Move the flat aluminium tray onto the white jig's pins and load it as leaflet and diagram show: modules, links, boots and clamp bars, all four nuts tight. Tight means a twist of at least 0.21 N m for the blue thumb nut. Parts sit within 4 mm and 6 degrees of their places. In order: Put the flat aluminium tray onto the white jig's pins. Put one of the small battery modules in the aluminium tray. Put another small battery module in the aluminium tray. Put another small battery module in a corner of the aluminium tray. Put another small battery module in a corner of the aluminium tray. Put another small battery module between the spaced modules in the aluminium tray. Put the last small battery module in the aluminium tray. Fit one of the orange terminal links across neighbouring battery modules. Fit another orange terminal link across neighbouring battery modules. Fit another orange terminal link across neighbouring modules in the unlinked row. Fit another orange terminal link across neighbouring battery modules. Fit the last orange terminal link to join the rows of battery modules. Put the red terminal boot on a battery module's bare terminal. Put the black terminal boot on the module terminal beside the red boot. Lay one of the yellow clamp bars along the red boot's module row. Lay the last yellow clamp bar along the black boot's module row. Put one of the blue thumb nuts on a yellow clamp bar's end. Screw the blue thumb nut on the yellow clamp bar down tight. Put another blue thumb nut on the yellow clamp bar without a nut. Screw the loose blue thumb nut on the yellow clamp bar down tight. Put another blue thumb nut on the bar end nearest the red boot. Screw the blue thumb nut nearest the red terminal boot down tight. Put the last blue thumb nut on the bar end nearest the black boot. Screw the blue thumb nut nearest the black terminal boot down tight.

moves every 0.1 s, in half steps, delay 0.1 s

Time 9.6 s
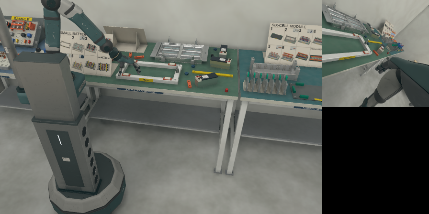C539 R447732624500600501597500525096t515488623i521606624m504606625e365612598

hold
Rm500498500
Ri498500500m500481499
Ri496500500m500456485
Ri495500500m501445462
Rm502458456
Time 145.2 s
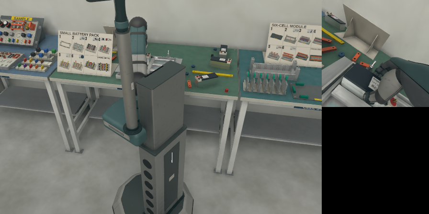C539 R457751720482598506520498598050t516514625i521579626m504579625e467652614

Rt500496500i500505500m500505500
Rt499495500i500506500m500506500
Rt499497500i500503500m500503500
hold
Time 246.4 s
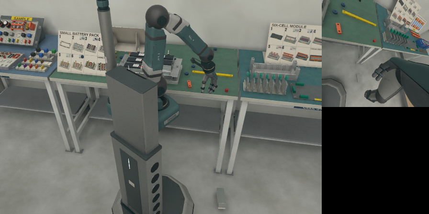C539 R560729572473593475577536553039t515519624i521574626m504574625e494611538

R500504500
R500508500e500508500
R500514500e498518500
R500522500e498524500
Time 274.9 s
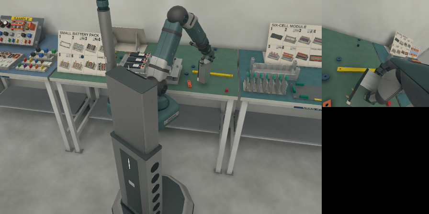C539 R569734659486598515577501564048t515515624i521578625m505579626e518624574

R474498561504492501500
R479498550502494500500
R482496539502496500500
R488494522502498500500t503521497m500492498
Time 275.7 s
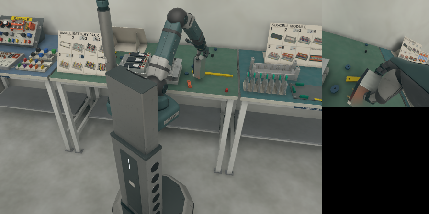C539 R563735673485598516572500569048t515515625i520578625m505578626e518630583

hold
R498492500
Rt502520496
R498492500
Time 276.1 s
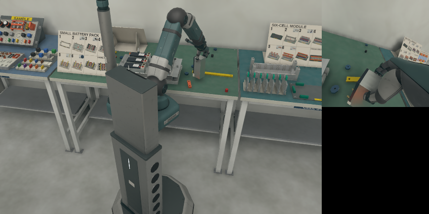C539 R563735674485598516572500569048t516515625i521578625m505578626e518630583

hold
hold
R499500498
R499510498
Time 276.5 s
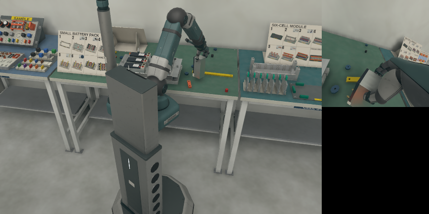C539 R563735674485598516572500569048t516515625i521578625m505578626e518630583

R500518500
R500520500
R499518498
R499514498
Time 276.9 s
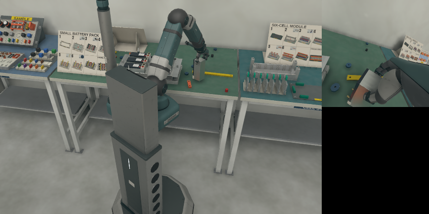C539 R563740674485598516572500569049t516515625i521578625m505578626e519632585

R499508498
R499504498
R500504498t502522496i500487498
R503504497
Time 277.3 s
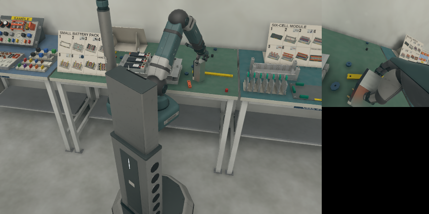C539 R563742673485598516573500569048t515514625i521578625m505578625e519633586

R508502492498500500500t502524495m500492498
R512500486
R517500482497500497500
R520498478497500497500
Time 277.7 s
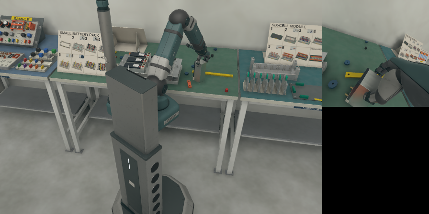C539 R565743671486598515573500569048t516514624i521578625m505578625e520632585

R525500473495500497500
R530504471495500497500
R531508469495500497500t500522496
R528512470495500497500
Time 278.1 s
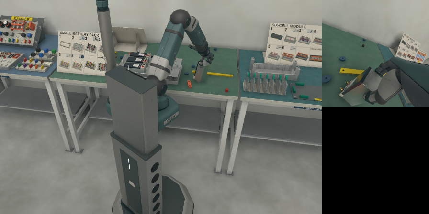C539 R570743666488599513573500569048t517514624i521578625m505578625e522632583

R530516471495500497500
R530520473495500497500
R527524474497500497500
R527526474497500497500
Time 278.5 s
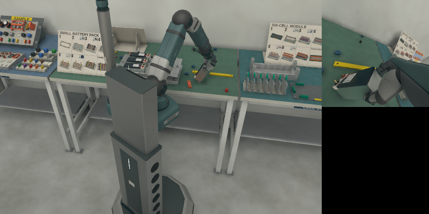C539 R576745659491599509573500569048t514514624i521577625m504578625e525632581

R525530475497500497500
R524534477497500497500t504524496
R522536479497500497500
R520536480497500497500
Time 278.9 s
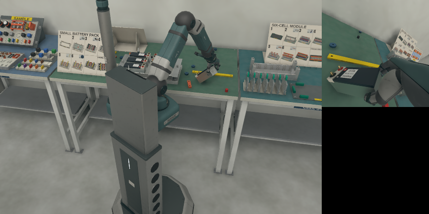C539 R581750654494600507573500569048t513514624i521577625m504578625e528634582

R517538482497500497500
R514540485
R512540486496498499500t507523496
R509540488496498499500
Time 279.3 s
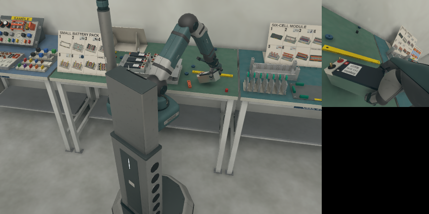C539 R585757650495600505573500569048t512514624i521577625m504578625e531636582

R509536488499500498500
R509534490
R508530494t506524496
R505524495498500500500
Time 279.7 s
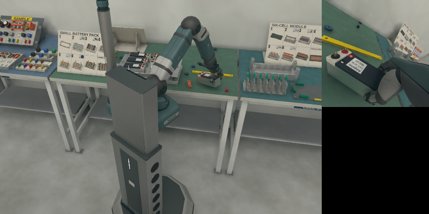C539 R587765648496600504573500569048t515514624i521577625m504578625e535642585

R503518497
R503512497
R504506499
R504502499
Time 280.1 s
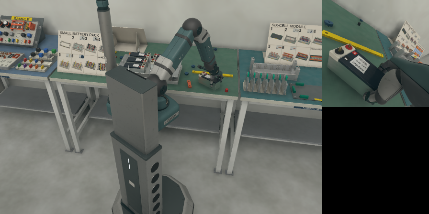C539 R587769647497600503572500569048t516514624i521577625m504578625e536644586

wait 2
Rt503523496i499488498
hold
R502502499t502518498i499491499m500494499
Rt501506500i500497500m500498500
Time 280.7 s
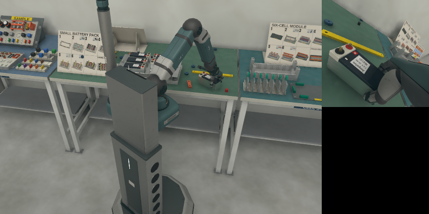C539 R587769648497600504572500569048t516514624i521577625m504578625e537644586

Rt501499500i501501500m500501500
R500500498t501497500i501503500m500503500
Rt500496500i500505500m500505500
Rt500490500i500512500m500511500
Rt499492500i500509500m500509500
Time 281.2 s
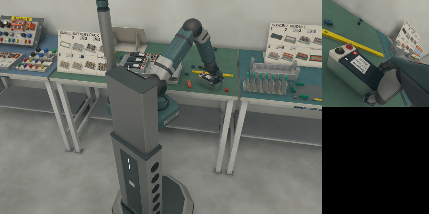C539 R587769647497600503573500569057t516510625i521582625m504582626e537644586

Rt499496500
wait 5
R502502500
hold
hold
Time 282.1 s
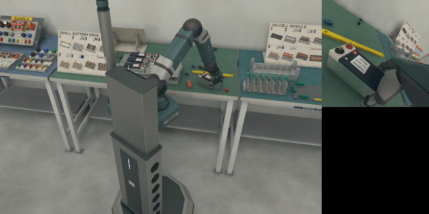C539 R588769647497600503573500569070t515504625i521589625m504590626e537645586

hold
R487490511502500500500
R473480524503500503500
R468476529503500503500
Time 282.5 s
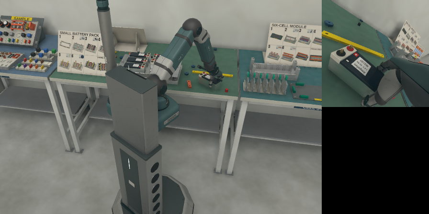C539 R585768650496600505573500569070t515504625i521589625m504590626e535643587

R470478527505500503500
R473480526503500503500
R475482525503500505500
R484488514
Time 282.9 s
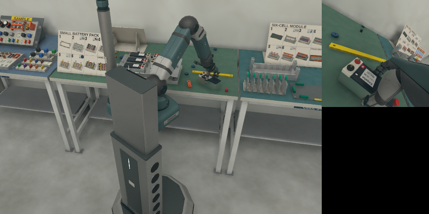C539 R579763655493599508573500569070t515504625i521589625m504590626e531641587

hold
hold
Rt500504500i500494500m500494500
Rt500510500i500488500m500488500
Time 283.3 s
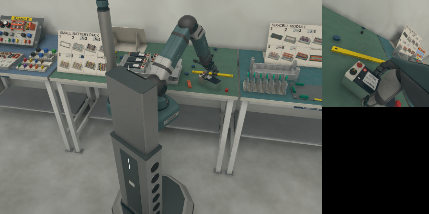C539 R578763656492599508573500569070t515504625i521589625m504590626e531641587

Rt500510500i500488500m500488500
Rt500509500i500494500m500495500
Rt500498500i500499500
Rt500505499i499494499m500497498
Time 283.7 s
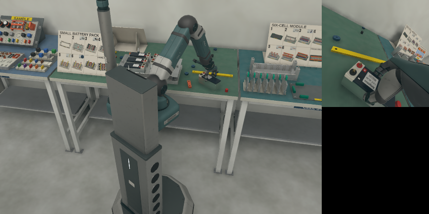C539 R578763656492599508573500569053t515513625i522580626m504581626e531641587

Rt501518497i499486498m500492498
Rt502529494i499479496m500488497
hold
Rt502530493i499477495m500485497
Rt502529493m500486497
Rt502527493i500478495
Rt502526494i500480496m500487497
R499494498t502523495i500481497m500488498
R499470498t502522496i499482497m500489498
R500438500t501521496i499483497
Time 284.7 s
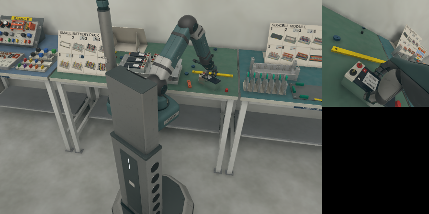C539 R578762656492599508573501569048t515515624i521578625m504578626e531640587

R502406500t501521497i500486498m501492498
R498386500t501519497i500488498
R489382501500498500500t501518497m501493498
R476394504500496500500i500489498
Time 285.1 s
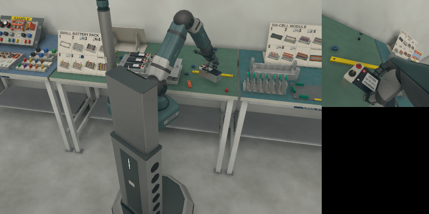C539 R578743656492599508572500569049t515513625i521577626m504577626e525632580

R448424509500490500500t501517497
R417452516500484500500m500493498
R400476520500482500500t502519497
R396488521500480500500t502521497i499488498
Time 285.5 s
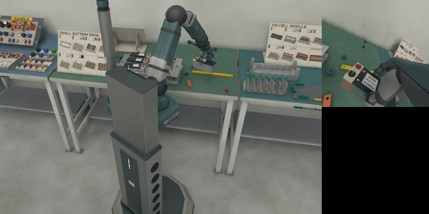C539 R565729659492599507566500575049t515513624i521577626m505577626e516623573

R394494520500478500500t502522497i499487498m500492498
R392494520500478500500
R391494522500478502500
R391494522500478502500t502520497
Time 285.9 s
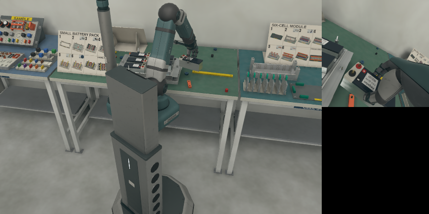C539 R542729663492599506553500585048t515514625i521577626m504577626e508620572

R391496522500478500500
R392494520500478500500
R390494519500478500500t502518497i500488498m500493498
R389494521500476500500
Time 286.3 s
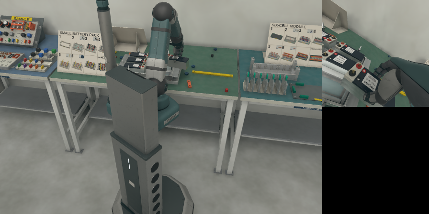C539 R517729667491599504536500593049t515513625i521577626m504577626e499619572

R389494521500476500500
R394500518500478502500
R416528514500484502500t501519497
R442556510502488500500
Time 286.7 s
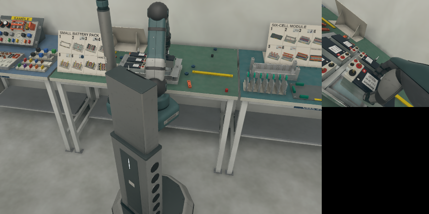C539 R496732671490600502521500598049t516513625i521577626m504577626e494621576

R469562507
R487548501
R497524497
R499504498
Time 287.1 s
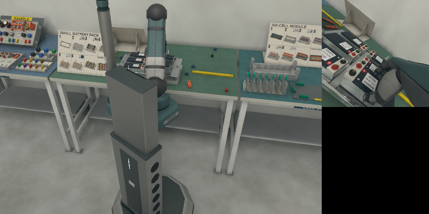C539 R492743672490599502518500598049t516513625i521577626m504577626e493625583

hold
hold
hold
hold
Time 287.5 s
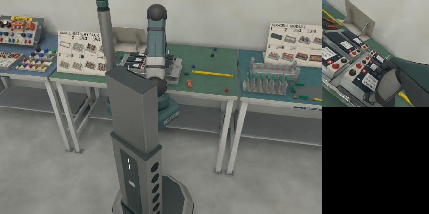C539 R492744672490599502518500598049t516513625i521577626m504577626e493625584

hold
R500492498
hold
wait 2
R504498501
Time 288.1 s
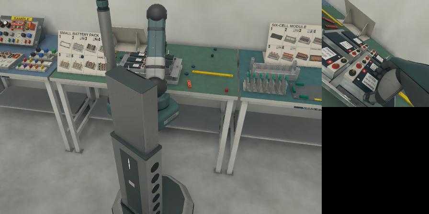C539 R492744672490599502518500598049t516513625i521577626m504577626e493625584

R505502503
R503508503
R502510500
R500510498
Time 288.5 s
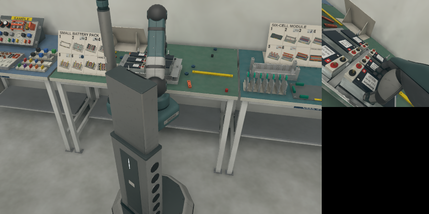C539 R493747673490600502518500598049t516513625i521577626m504577626e494627586

R498508500t500520497
R496506499
R494502499
R496502499
